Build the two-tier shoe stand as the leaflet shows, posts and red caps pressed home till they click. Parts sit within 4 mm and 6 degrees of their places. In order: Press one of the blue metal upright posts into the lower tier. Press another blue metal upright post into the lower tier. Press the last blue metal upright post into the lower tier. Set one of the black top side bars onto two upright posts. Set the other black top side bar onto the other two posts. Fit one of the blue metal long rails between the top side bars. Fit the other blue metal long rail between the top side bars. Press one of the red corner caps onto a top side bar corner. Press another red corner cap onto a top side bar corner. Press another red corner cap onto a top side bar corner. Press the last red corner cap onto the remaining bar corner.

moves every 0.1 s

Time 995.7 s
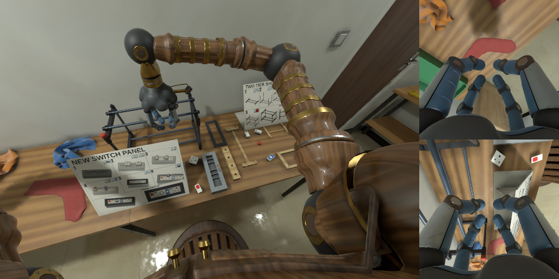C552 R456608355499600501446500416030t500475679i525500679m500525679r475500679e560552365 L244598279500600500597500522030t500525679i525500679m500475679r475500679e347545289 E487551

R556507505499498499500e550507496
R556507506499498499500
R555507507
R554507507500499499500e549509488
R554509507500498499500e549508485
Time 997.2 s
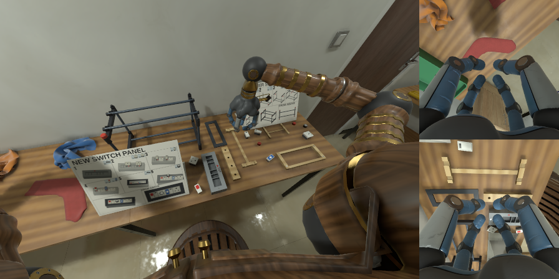C552 R540632374499600500452499412030t500475679i525500679m500525679r475500679e635573332 L244598279500600500597500522030t500525679i525500679m500475679r475500679e346546289 E487551

R548522513500499499500
R548523512e522511473
R547524511e519511474
R546526512e517512475
R543528511501499500500e513512478
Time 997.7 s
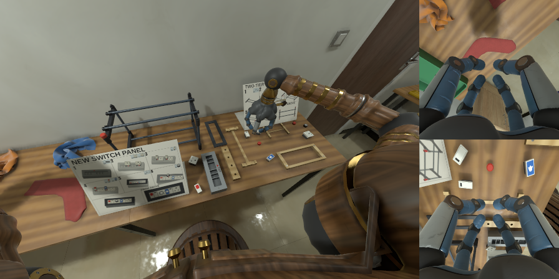C552 R565645381499600499453499412030t500475679i525500679m500525679r475500679e647580316 L244598279500600500597500522030t500525679i525500679m500475679r475500679e345545289 E487551

R536529509
R528527506
R518523504501500499500
R510520502
R505514500
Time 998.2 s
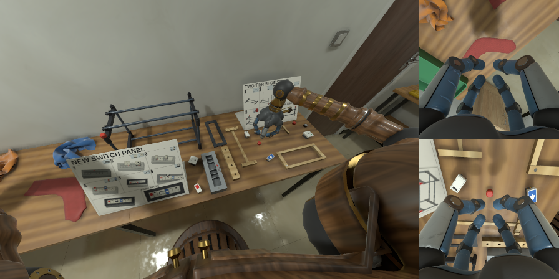C552 R578659385500600500454499411030t500475679i525500679m500525679r475500679e650587309 L243597279500600500597500522030t500525679i525500679m500475679r475500679e345545289 E487551

R502509499
hold
hold
hold
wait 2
R500500500
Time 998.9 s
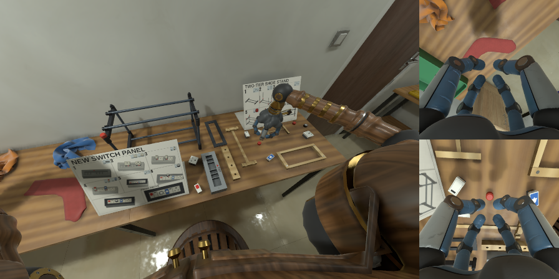C552 R579661385500600500454500411030t500475679i525500679m500525679r475500679e651588309 L244597279500600500597500522030t500525679i525500679m500475679r475500679e345545289 E487551

hold
R500500499
hold
hold
R502507499
R502516499
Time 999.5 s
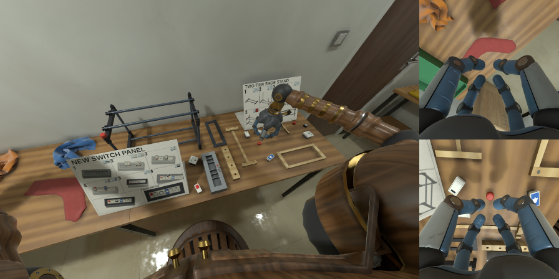C552 R579663385500600500454500411030t500475679i525500679m500525679r475500679e650589309 L244597279500600500597500522030t500525679i525500679m500475679r475500679e345545289 E487551

R502524498
R502528498e497512500
R501526499
R501522499
R501516499
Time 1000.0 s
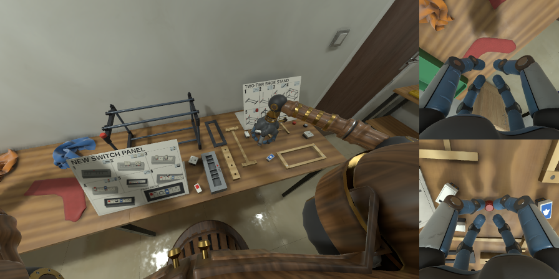C552 R579676385500600500454500411030t500475679i525500679m500525679r475500679e649596308 L244597279500600500597500522030t500525679i525500679m500475679r475500679e345545289 E487551

R501511499
R501507499
R501504499
hold
R500500499
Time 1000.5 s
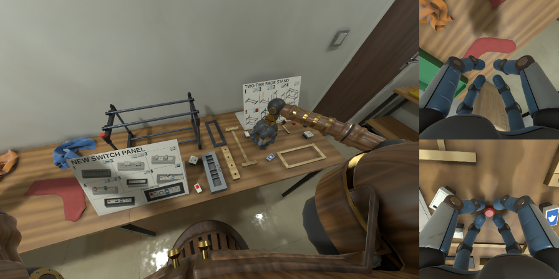C552 R579680385500600500454500411030t500475679i525500679m500525679r475500679e649598307 L244597279500600500597500522030t500525679i525500679m500475679r475500679e345545289 E487551

hold
hold
Rt500502500i498500500m500498500r502500500
Rt500505500i495500500m500495500r504500500
Rr505500500
Rt500505500i495500500m500495500r505500500
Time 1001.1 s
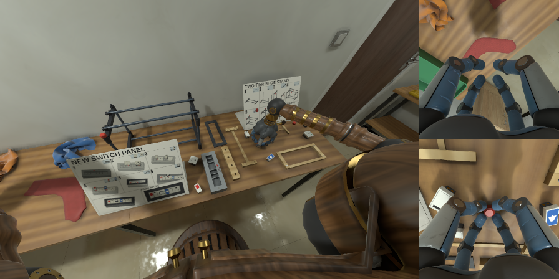C552 R579680385500600500454500411021t500480679i521500679m500521679r479500679e649598307 L244597279500600500597500522030t500525679i525500679m500475679r475500679e345545289 E487551

Rt500505500i495500500m500495500r505500500
Rt500499500i499500500m500499500r505500500
Rt500503498i495500497m500494497r505500497
Rt500509494i486500492m500486492r513500492
Rt500515491i479501487m500479487r519500487
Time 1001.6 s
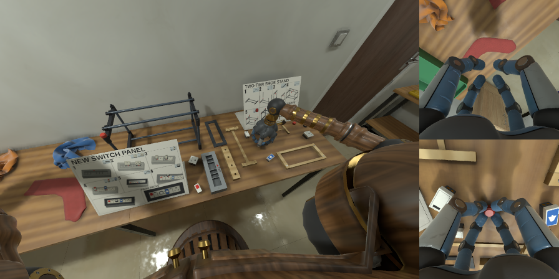C552 R579680385500600500454500411017t500482678i519500679m500519679r482500678e649598307 L244597279500600500597500522030t500525679i525500679m500475679r475500679e345545289 E487551

Rt500515491i478501487m500478487r521500487
Rt500514492r520500488
Ri479500488
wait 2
R501494499
R500487499
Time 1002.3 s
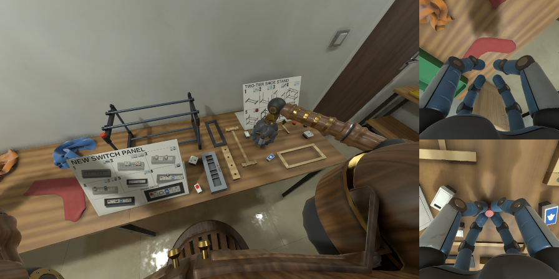C552 R579678384500600500454500411016t500482678i518500678m500518678r482500678e649597307 L244597279500600500597500522030t500525679i525500679m500475679r475500679e345545289 E487551

R497478499
R493471499
R484466498e496484514
R475462497e493480520
R467462496
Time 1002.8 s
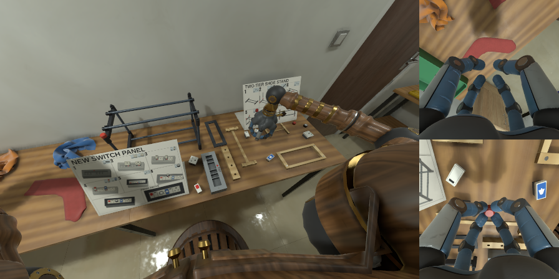C552 R570661384500600501454501411016t500482678i518500678m500518678r482500678e648590312 L243597279500600500597500522030t500525679i525500679m500475679r475500679e345545289 E487551

R463463495
R460465495
R460465495499501501500
R459467495e478483531
R458467495
